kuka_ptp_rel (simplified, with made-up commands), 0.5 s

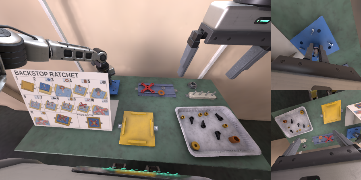R joints 130 48 -94 122 -54 97 -104, 304 -156 361, 0 0 -100, 0 100 0, 110. L joints 95 30 -124 73 105 -61 82, 530 216 55, -1 0 -100, 70 -71 0, 20. Torso joints 472. Base. Head 4 50. Camera 118 6 501, 64 4 -77, 7 -100 0

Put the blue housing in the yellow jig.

R: PTP_REL {A1 -0.04, A2 -0.11, A3 -0.03, A4 -0.09, A5 -0.04, A6 -0.03, A7 0.00}
L: PTP_REL {A1 -0.03, A2 -8.77, A3 5.19, A4 -1.75, A5 -0.66, A6 -4.82, A7 -10.89}
L: GRIP(0.2)
